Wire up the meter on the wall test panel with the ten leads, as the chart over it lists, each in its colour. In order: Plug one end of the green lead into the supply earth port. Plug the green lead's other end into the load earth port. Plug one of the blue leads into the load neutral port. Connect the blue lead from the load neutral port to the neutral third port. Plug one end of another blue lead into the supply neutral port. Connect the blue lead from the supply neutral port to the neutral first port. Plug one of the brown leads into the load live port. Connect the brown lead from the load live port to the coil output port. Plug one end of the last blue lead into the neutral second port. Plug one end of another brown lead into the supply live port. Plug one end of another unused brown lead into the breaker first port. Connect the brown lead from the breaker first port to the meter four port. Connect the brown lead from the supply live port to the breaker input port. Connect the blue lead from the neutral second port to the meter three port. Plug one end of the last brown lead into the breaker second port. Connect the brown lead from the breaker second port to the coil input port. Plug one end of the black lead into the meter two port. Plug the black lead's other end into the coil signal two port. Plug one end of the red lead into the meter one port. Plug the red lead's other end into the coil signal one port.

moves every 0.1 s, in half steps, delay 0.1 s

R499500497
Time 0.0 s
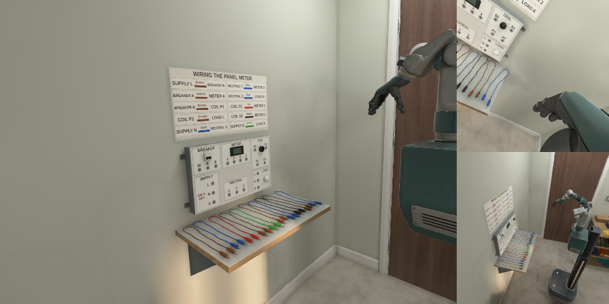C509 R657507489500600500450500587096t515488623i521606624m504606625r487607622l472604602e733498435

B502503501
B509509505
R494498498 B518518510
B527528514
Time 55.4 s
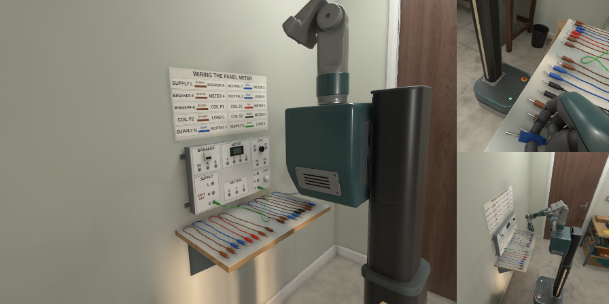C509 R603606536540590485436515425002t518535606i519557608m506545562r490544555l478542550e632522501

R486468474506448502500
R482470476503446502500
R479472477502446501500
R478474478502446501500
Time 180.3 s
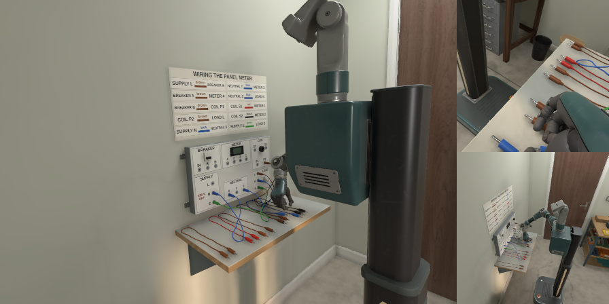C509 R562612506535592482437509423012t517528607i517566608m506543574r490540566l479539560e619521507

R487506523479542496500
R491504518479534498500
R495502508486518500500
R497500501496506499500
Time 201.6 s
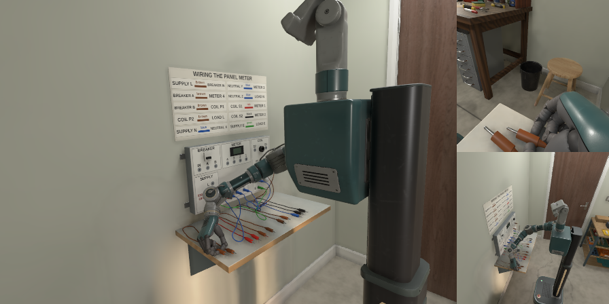C509 R484622440541586469440500420003t519533606i519557608m506543574r490540566l479539560e549550491

R504504498t500513493i502488493r500500497
R504500498t500518490i503484490m500500497r500500497l501500497
Rt501518491i502484490m500500497r500500497
R499500497m500500497r500500497l501501497
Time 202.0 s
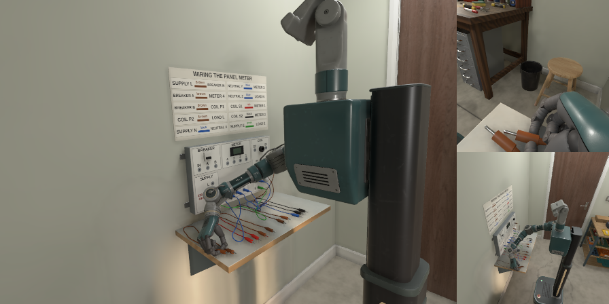C509 R484622440541586470441500420001t518534605i522557607m506543571r490540564l479539557e550550491

Ri503483490m500500497r500500497
Rm500500497r500500497l500500498
Rt502518490i504483489m500500497r500500497l500500498
hold
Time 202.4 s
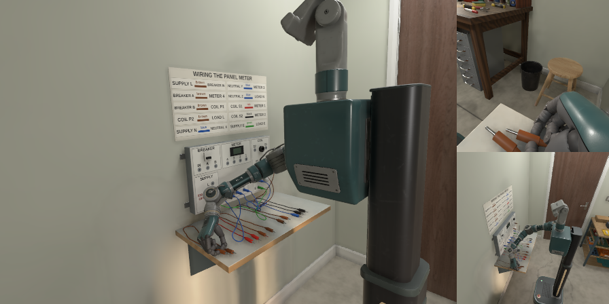C509 R484622439541586470441500420000t518535606i519556608m506543568r490540560l479540554e549550491

R501500498t502521488i504481487m500500497r500501498l500501498
R501492498t503523486i505479485
R501480498t503523485i505478484m500501498
R501472496503498499500t502520488i504481487r499501499l500501499
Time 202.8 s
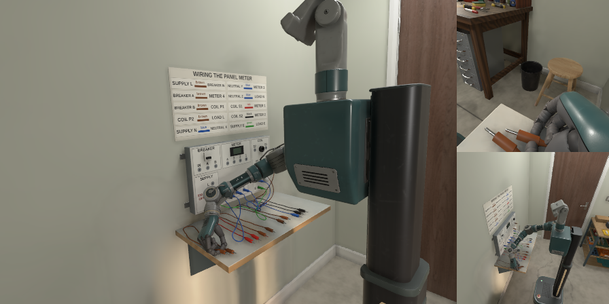C509 R484622439542586470441500420000t518535606i519556608m507543564r490541557l479541552e550550491

R501468496507494500500t502516491i503484490m500501498r499501498l500501498
R501466496513486499500t501511494i502488493m500501498
R500464493519476500500m500501499r500501499l500501499
R502464494523466501500r500502500
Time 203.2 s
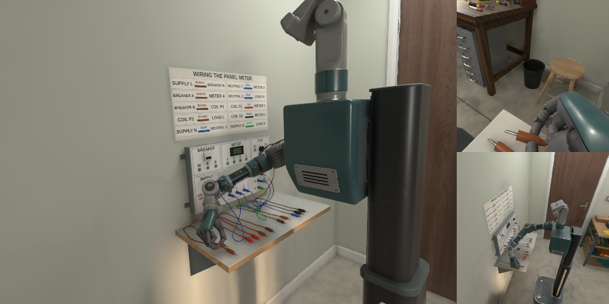C509 R484615440543587476445505417001t517535606i521556608m507545562r490542556l478542550e548544493

R502464497526460500500
R504464501527456503500t504513493m500500501l500500501
R508464503523452505500
R511464509520450506500t505512493
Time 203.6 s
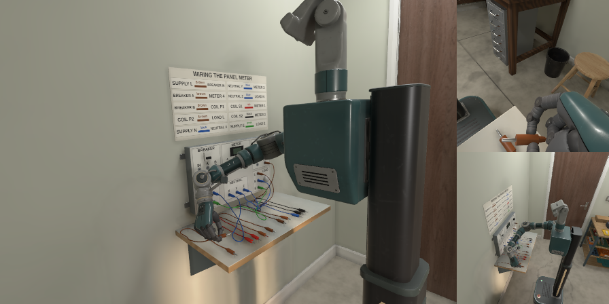C509 R485608441544589506470521407000t515535606i525555608m506545562r490543556l478542550e539533491

R512466515517450507500t505514492i496489493
R510466521514450507500t505513493
R511466524513448509500
R512468529512448508500i499489494
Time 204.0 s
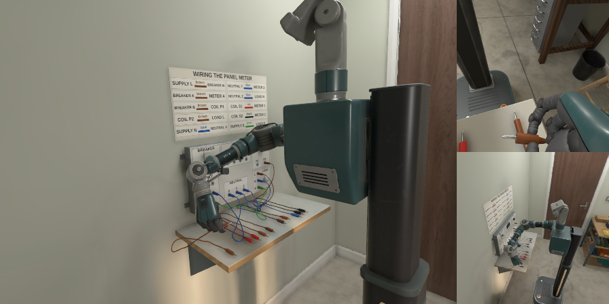C509 R487600446533589532505532405001t516535607i522555608m506545563r490543556l478542551e535524489

R514470533508448505500t504513493
R514470538506446506500i501489494
R511472541504446505500
R512474544503448502500
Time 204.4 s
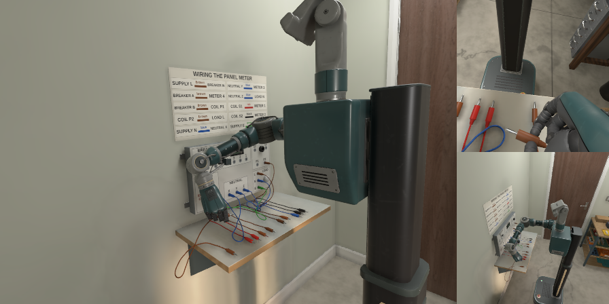C509 R488593454512588547539539417001t519535606i520556609m506545563r490543556l478542551e535517490

R512476544504448501500i498488492
R510478547504446501500
R508480546504446498500
R506482549505448496500
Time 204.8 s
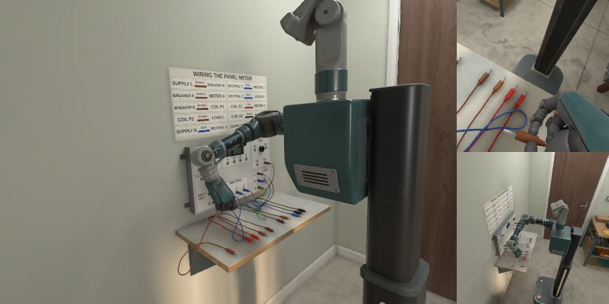C509 R490588464491587549568541440001t518535606i521556609m506545563r490543556l478542551e539511493

R505482551507448497500i501489493
R503484550507446497500
R500486548508446496500
R497490548509448497500
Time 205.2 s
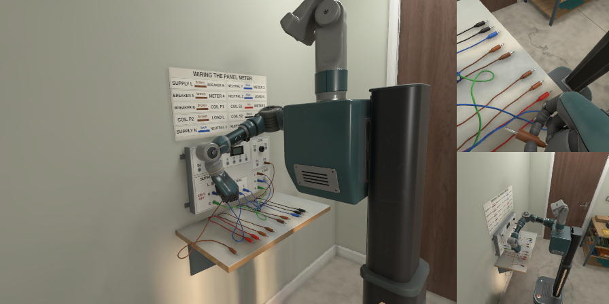C509 R490584476475585545587540473001t519535606i520556608m506545563r490543556l478542551e543506496

R494492549509448497500e519476508
R491492547511448498500
R490494544513450499500
R488496540512452500500
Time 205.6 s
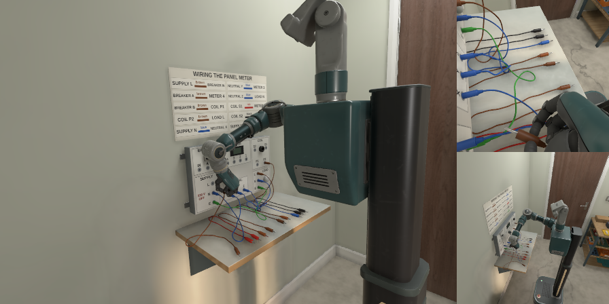C509 R488582487460584538592538512001t519535606i520556608m506545563r490543556l478542551e548501498

R485496538512454500500
R485498533511458502500
R487500527511464502500
R488500521508472503500
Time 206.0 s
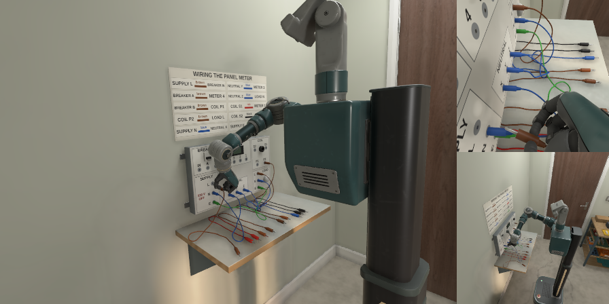C509 R485581495449581529582536545001t519535606i520556608m506545563r490543556l478542551e553499500

R490500512505478503500
R494500506502488501500
hold
hold
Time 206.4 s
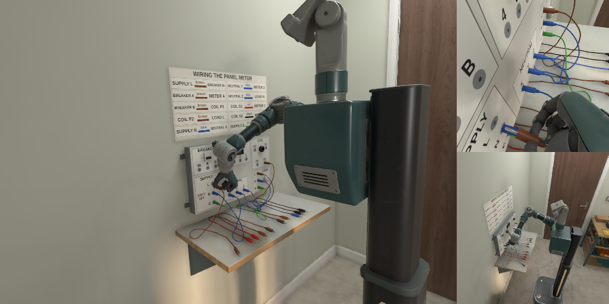C509 R483582498443579522572535560001t519535606i520556608m506545563r490543556l478542551e556498501

hold
R498498503498498499500
R496496507495494497500
R495494511493494493500
